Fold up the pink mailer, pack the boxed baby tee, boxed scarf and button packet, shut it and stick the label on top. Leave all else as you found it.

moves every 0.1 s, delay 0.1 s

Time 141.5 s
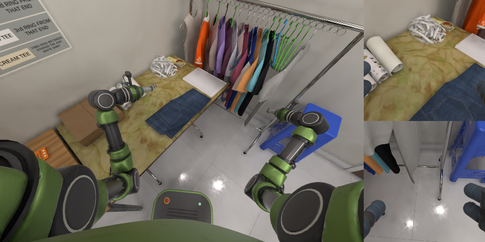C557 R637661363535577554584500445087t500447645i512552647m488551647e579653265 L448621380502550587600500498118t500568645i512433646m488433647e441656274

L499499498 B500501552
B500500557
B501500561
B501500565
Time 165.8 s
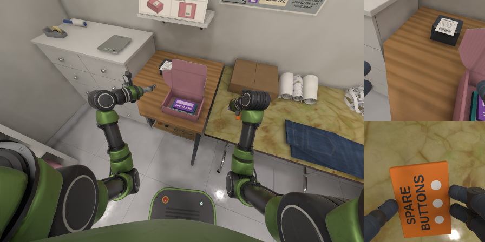C557 R579649361552578535584461461055t500462645i512534646m488535646e559655268 L448621380502550587600500498118t500568645i512433646m488433647e441656274

R480503499501480486500
R484502499502480486500
R486502498502480486500
R490501498502479486500
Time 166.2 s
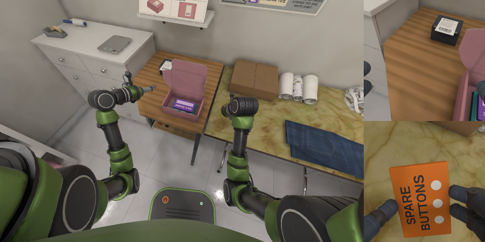C557 R573650362555569547583449478055t500462645i512534646m488535646e557657264 L448621380502550587600500498118t500568645i512433646m488433647e441657274

R492501497502479485500
R496500496501480485500
R498499496501480485500
R502498495501480486500
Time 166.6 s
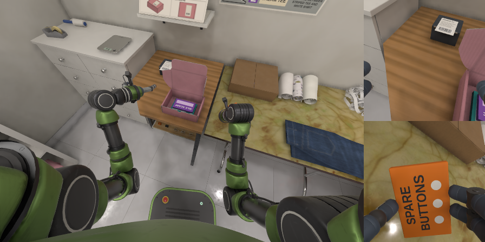C557 R570650361552557563575434498055t500462645i512534646m488535646e556658256 L448621380502550587600500498118t500568645i512433646m488433647e441656274

R504498495502481487500
R504498496501487490500
R502499498501493495500
hold
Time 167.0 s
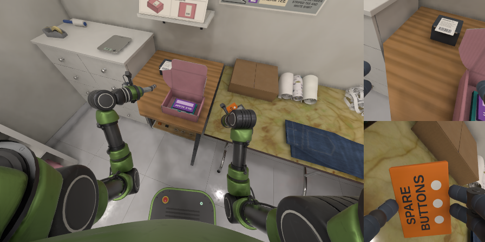C557 R571650360546549574564424511055t500462645i512534646m488535646e556659251 L448621380502550587600500498118t500568645i512433646m488433647e441656274

hold
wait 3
R501500499
R502500499
hold
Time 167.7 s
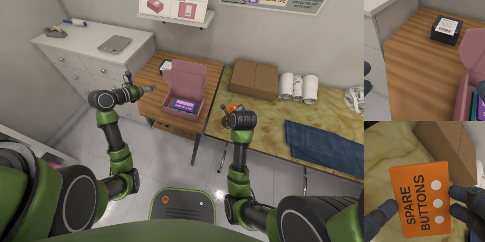C557 R571650360546549574563424511055t500462645i512534646m488535646e556659251 L448621380502550587600500498118t500568645i512433646m488433647e441656274

hold
hold
R504498497500493495500
R508497495501487490500
R512496493501482486500
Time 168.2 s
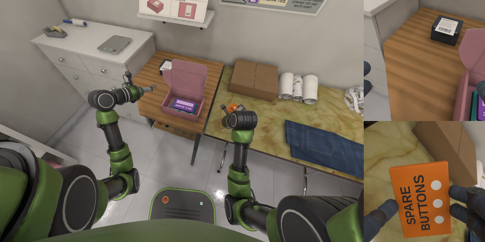C557 R572650360544548576561422514055t500462645i512534646m488535646e557659249 L448621380502550587600500498118t500568645i512433646m488433647e441656274

R515496493502480485500
R518495493502480485500
R520494492502480486500
R523493492501480486500
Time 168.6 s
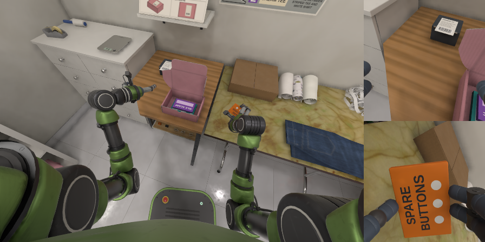C557 R577648358533540586543413524055t500462645i512534646m488535646e557660244 L448621380502550587600500498118t500568645i512433646m488433647e441656274

R525493491501480485500
R528492491501480485500
R529492491502480485500
R528492491502480485500
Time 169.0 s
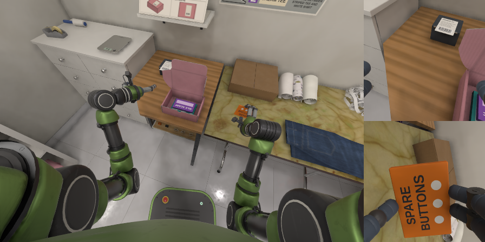C557 R585646356518534592521407530055t500462645i512534646m488535646e557660243 L448621380502550587600500498118t500568645i512433646m488433647e441656274

R524493492501480485500
R514495494500480485500
R503497497499480486500
R493499499498480486500
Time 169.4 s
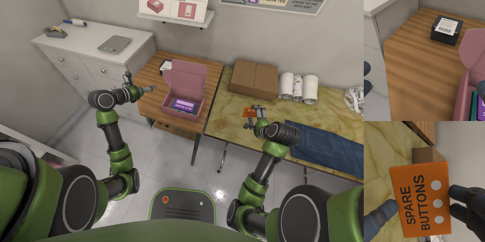C557 R592644354501532595497405532055t500462645i512534646m488535646e559660245 L448621380502550587600500498118t500568645i512433646m488433647e441656274

R489500500497481486500
R487501500497481485500
R486501500497480485500
R486501500497480485500
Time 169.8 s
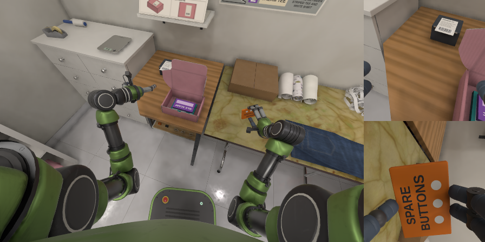C557 R589644354487535593477408531055t500462645i512534646m488535646e560660246 L448621380502550587600500498118t500568645i512433646m488433647e441656274

R486500501497480486500
R486500501497480486500
R486500501497479486500
R486500500497479486500
